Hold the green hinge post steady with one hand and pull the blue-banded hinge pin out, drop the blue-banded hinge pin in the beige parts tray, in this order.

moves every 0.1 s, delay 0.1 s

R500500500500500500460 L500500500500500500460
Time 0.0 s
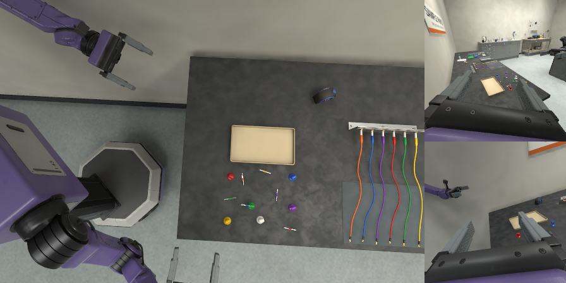C582 R491681203515507599598509485094e429728188 L453669320588507454453521414094e333627368

R503503502499502501460 L501502497498500502460
R508508504497506504460e493502501 L504505493496499506477
R514514508495511507489e491504505 L507509488493499510500
R519520512493516509500 L510513483490498514500
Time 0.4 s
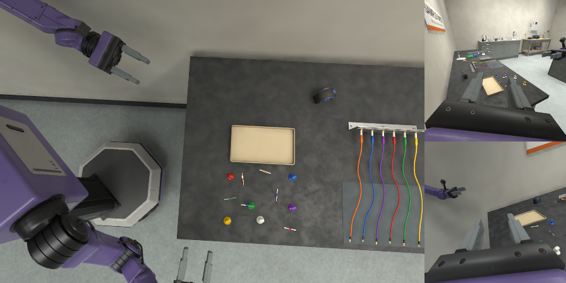C582 R492683204518509598598511482050e428728189 L454670319588509454453517413050e334627368

R523523514492518511500 L511516479488498517500
R525525516491520512500 L512517476486497518500
R526525516490521512500 L513519476486497519500
R525525516490521512500 L513518475486497519500
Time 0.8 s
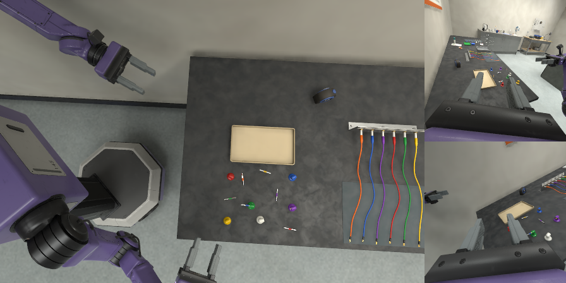C582 R499690208534520592590520462050e426730193 L457675312587518454454498411050e340625366

R525525515490521512500 L513519474486497519500
R525524515491521512500 L513518473486497519500
R524525515491521512500 L514520472486497519500
R524525515491521512500 L514520471486498519500
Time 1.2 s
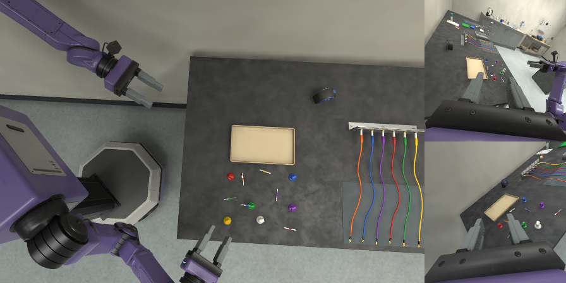C582 R507698213550535579576526441050e424732200 L462681304583529453460475412050e349623363

R524525515490520512500e499503521 L515520470487498519500
R523524514490520512500 L515520469487498519500
R523525514490520512500 L515520469487497519500
R522525513490521512500 L515521467486497519500
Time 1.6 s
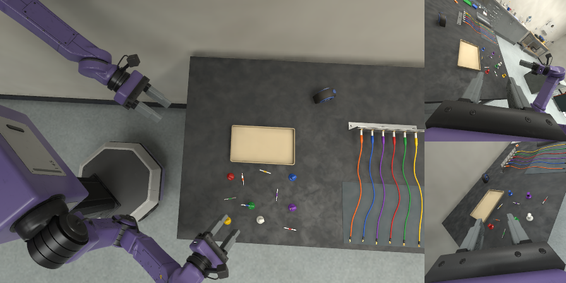C582 R515706218560550563557528423050e423733206 L467687295577539450469454417050e359624359

R522526512491521512500 L516522466486497519500
R521526511491521512500 L516523465486497519500
R520527511490521512500 L517523465486497519500
R520528510490521512500 L518524464486497518500
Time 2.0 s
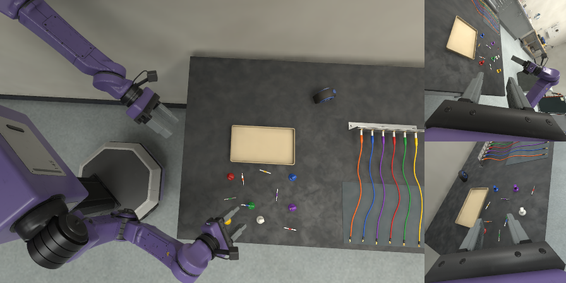C582 R522714222564563543535526410050e424734211 L472694284570547446483437424050e370629355

R519529508490521512500 L519524463486498518500
R518530507491520512500 L519525462486498518500
R516529505491519512500 L519525463487498518500
R514527504491518511500 L518523465488498517500
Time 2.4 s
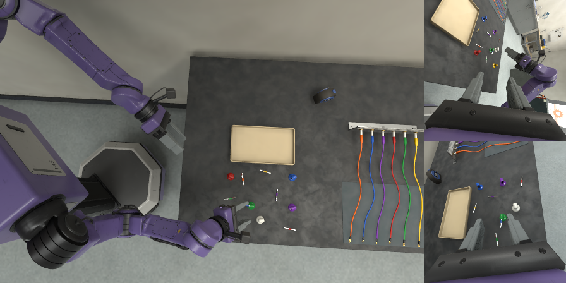C582 R528724224562576522510519402050e427733214 L478702272561551440499424435050e380638351

R510524501492515509500 L516520470490498514500
R508519500494512507500e508497511 L513517476492498511500
R504513499496508505500e505498511 L509511484494498507500
R502507500498505503500
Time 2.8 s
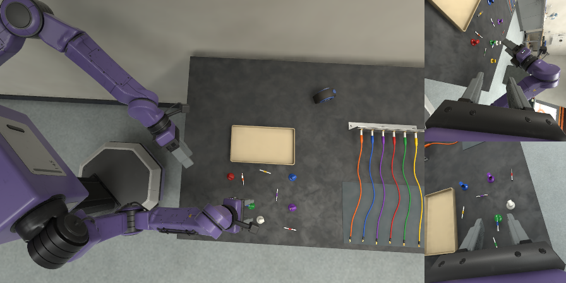C582 R532731225556583506493512401050e431732215 L483708263554554435513419443050e389648344

hold
hold
L500500500
hold
R501503500500500500478
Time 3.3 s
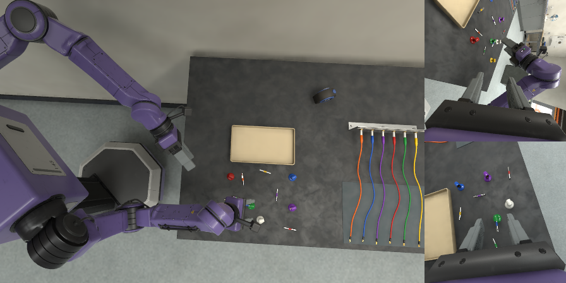C582 R532732225555584503489510401050e432732218 L483709261554553435515418445050e390650343

R505513501501501500500e495499520
R510524502501503500500e493497537
R513532503501504500500e492495546
R513534504501504500500e493493543
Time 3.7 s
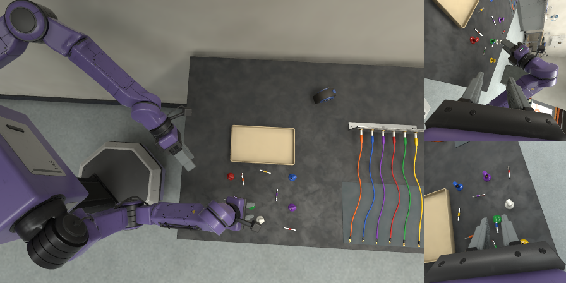C582 R533735224555584503488511401028e431731222 L484709261554553435515418445050e390650343

R511530504e495493533
R509523503e497494523
R506515501e499496514
R504509500e499498507
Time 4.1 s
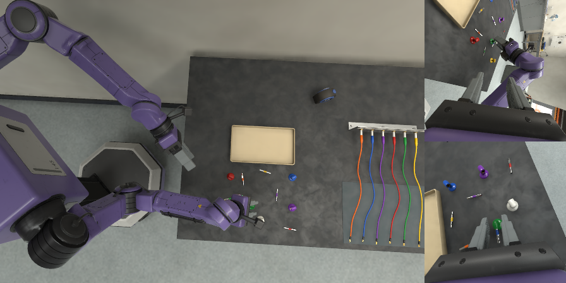C582 R537745226554584502485512402028e429729234 L484709261554553435515418445050e390650343

R502506500
hold
hold
hold
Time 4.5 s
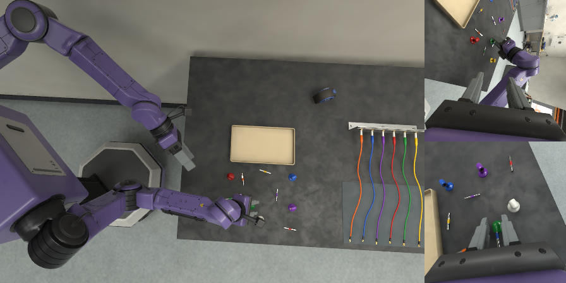C582 R538748226555584502485512402028e429729235 L484709261554553435515418445050e390650343

R500500500500500500472
hold
hold
hold
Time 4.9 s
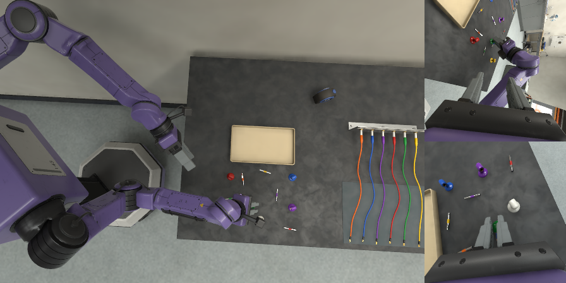C582 R538748226555584502485512402013e429729235 L484709261554553435515418445050e390650343

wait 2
Re500501497
Re500505484
Re500508469
Re501510458
R500498500e503508455 L500501499500500500466
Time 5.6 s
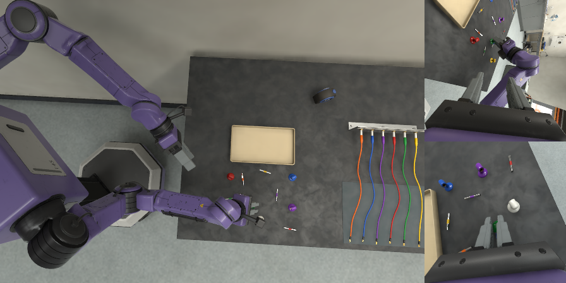C582 R538748226555584502485512402013e429730232 L484709261554553435515418445050e390650343

R499491502504498500500e505505465 L501503498
R497481505508496500500e507501476 L502505497
R493467509513493501500 L503508496
R487458514517490501500 L504510494
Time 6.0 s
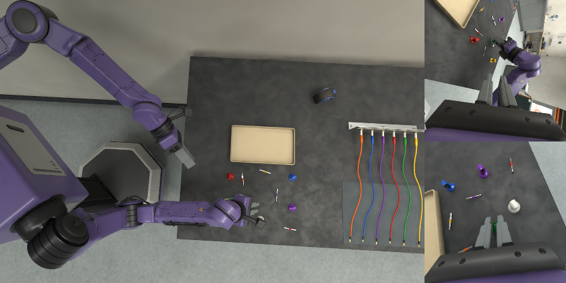C582 R538746226555584504486514402013e431732220 L484710261554553435515418445016e391651342

R480455519519489501500 L505511493
R472458525520488501500 L506512493
R465464530521488501500 L505512493
R459472534521488501500 L505512493
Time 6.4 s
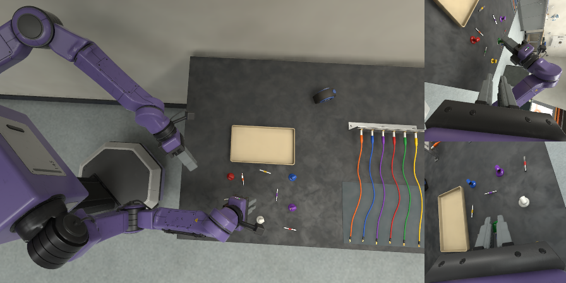C582 R533733231553581526496532405013e432732217 L486713259553553435515418445016e392653340

R456479536521488502500 L505511492
R454486537521487502500 L506511492501500499500
R453490537522487502500 L506510492
R454494536521488501500 L506509494
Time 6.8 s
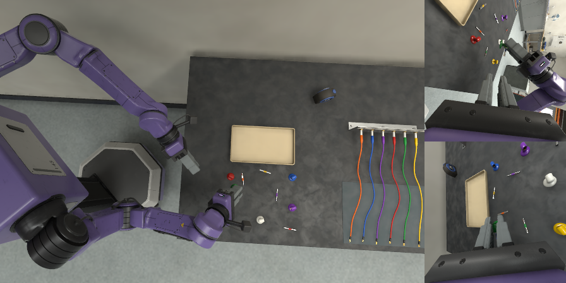C582 R520725242547573549507553415013e426733220 L487717256553553435515418445016e394657338

R458495533519490501500 L504507495
R466496527515492501500 L503505496500500500500
R478498517510494501500
R488499509
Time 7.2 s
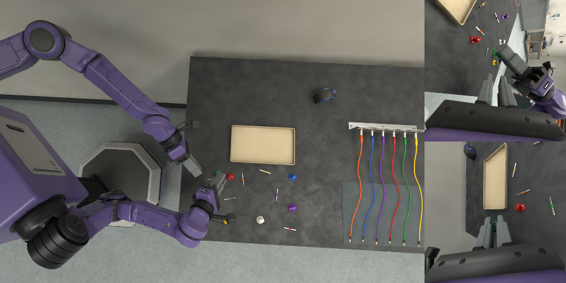C582 R507723253540561569515569429013e414733227 L489720255554554435514418444016e395659335

L501500499
hold
hold
L500500499
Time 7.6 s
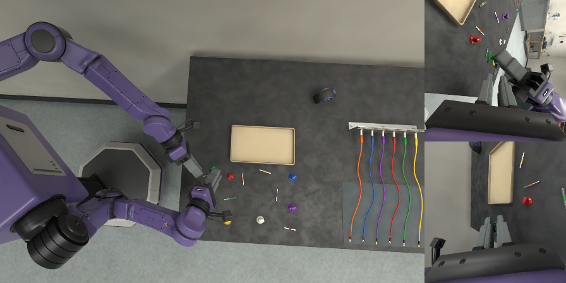C582 R504723255537558573517572433013e412733228 L489720254554554435514418444016e396660335

L504504496
L508508492
Re500500501 L510510490e505518488
L510509490
L507506492
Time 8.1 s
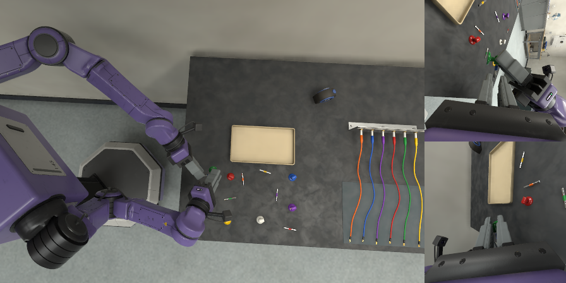C582 R504723255537558572517572433013e412733228 L491722252554554435514418444016e397662332

L505504495
hold
L502501498
hold
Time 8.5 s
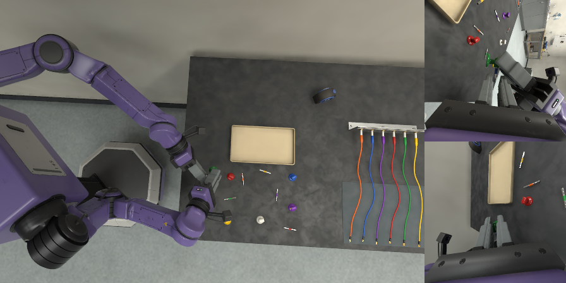C582 R504723255537558573517572433013e412733229 L493724250554554435514418444016e398666330

hold
hold
L499500500500500500484
hold
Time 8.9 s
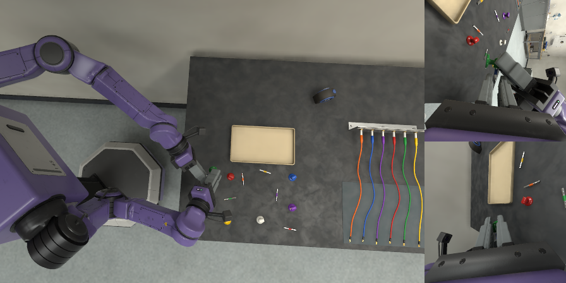C582 R504723255537558573517572433013e412733229 L493724250554554435514418444016e398666329

R500500500
hold
L500499500
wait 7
L497498500
L494499499
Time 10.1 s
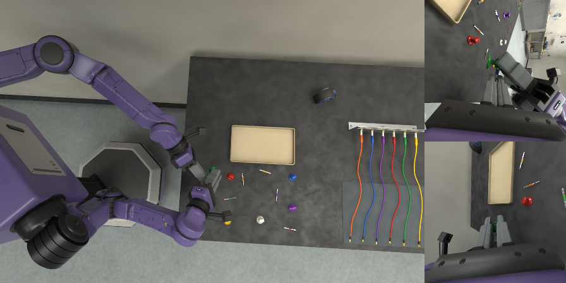C582 R504723255537558573517572433013e412733229 L493724250553554435515418444005e398666329

L491499498
L489499497
L488499497
L487499497
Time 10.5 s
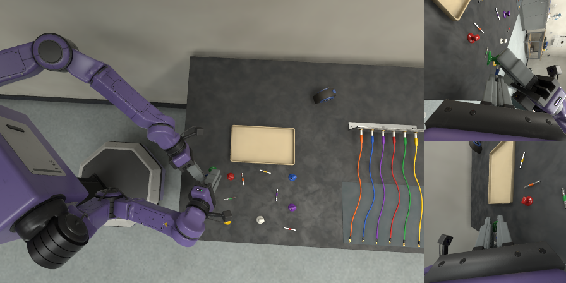C582 R504723255537558573517573433013e412733229 L491724250553554435515418444005e397664330

L485499496
L483500496
L486501497
hold
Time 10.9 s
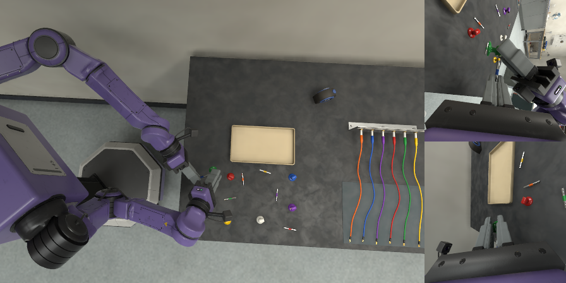C582 R504723255537558573517572433013e412733229 L487724248554554435514418444005e397661332

hold
L499500500
hold
hold
R508500494497502500500 L501500500500499500500
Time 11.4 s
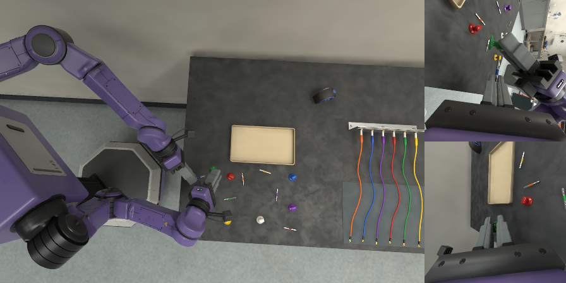C582 R504723255537558573517572433013e412733229 L485724248554554435514418444005e397659332

R517501487493504499500 L503500499
R530502476487508499500 L506501499500498500500
R540504468482510499500 L507502499500498500500
R547506463479512499500 L508502499500497500500
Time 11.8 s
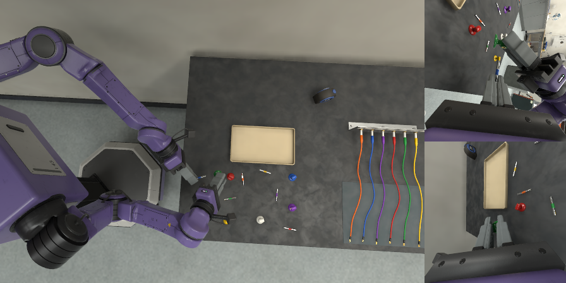C582 R510724251540564566514567427013e416733227 L486724248554554435515418445005e397659332

R549509460478513498500e539497474 L508502499500497500500
R549513460477513498500e534495479 L509502499500497500500
R547519460477513498500e527495484 L508502499500497500500
R543528464477513498500 L508502499500497500500
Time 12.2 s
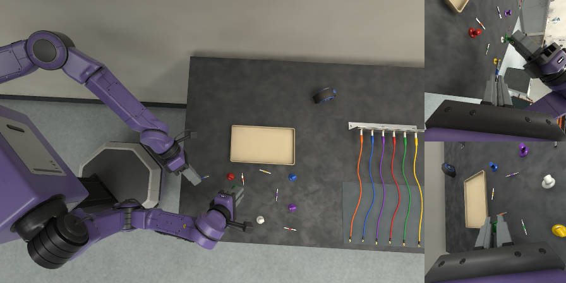C582 R525727238548576543504547412013e428733219 L488725247556554437517418445005e398659329

R538536467478513498500e510496509 L508502499500497500500
R528541475479512498500e500497526 L508502499500497500500
R519540482481511498500e493497539 L508502500500497500500
R510535489485508499500e489496542 L507502500500497500500
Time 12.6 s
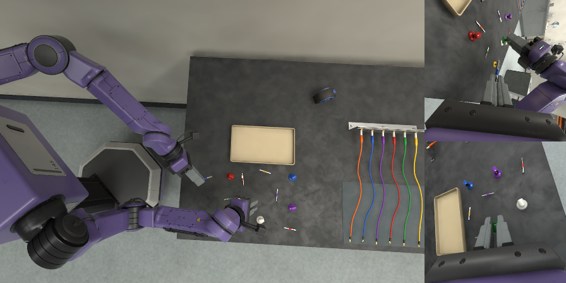C582 R537738228553583518492526404013e433731219 L491725247558554439519418446005e399659327

R504528494488506499500e489495539 L506501500500497500500
R501519497492504499500e492495531 L506501500
R499513499495503500517e494495524 L504501499500498500500
R499507499497502500500 L503501499
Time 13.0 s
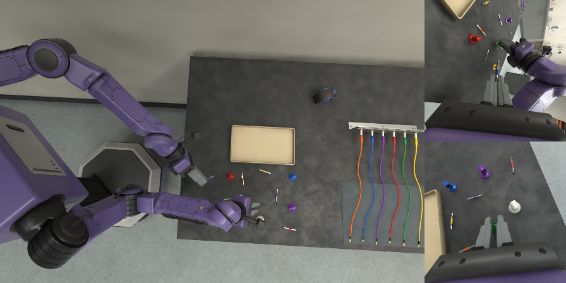C582 R538747226555583504486513402014e430730231 L493726247560554441520418446005e399659324

hold
hold
hold
hold
R497495501503498501500
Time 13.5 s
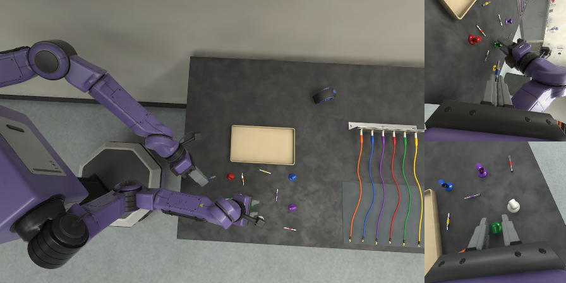C582 R538748226555584501485512402030e429729235 L494726247560554441521418447005e400659323

R494489502506496502500
R489480503510492504500
R484473504513490505486
R479469507516487506500
